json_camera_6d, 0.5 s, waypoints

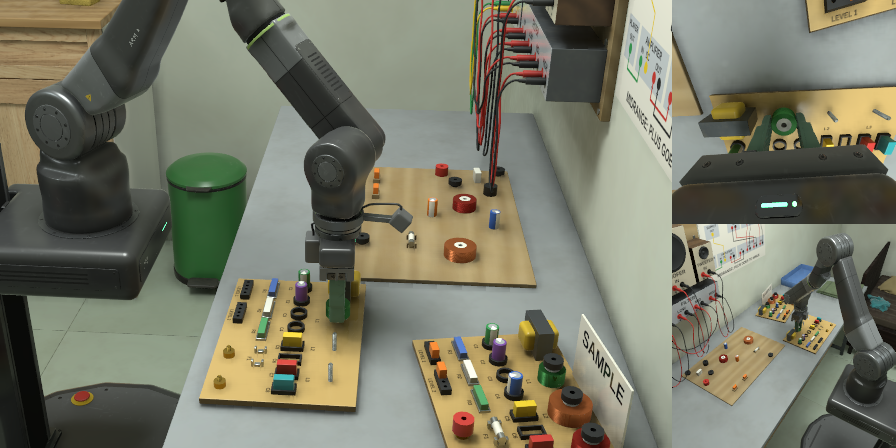R 2 117 1292, -1 89 46, -3 46 -89, 34. Base. Camera 735, 1 -89 -46
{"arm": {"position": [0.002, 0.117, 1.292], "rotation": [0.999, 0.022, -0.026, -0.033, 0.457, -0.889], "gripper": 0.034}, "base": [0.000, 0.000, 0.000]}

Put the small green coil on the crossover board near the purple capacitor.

{"arm": {"position": [0.002, 0.129, 1.299], "rotation": [0.999, 0.021, -0.027, -0.033, 0.457, -0.889], "gripper": 0.044}, "base": [0.000, 0.000, 0.000]}
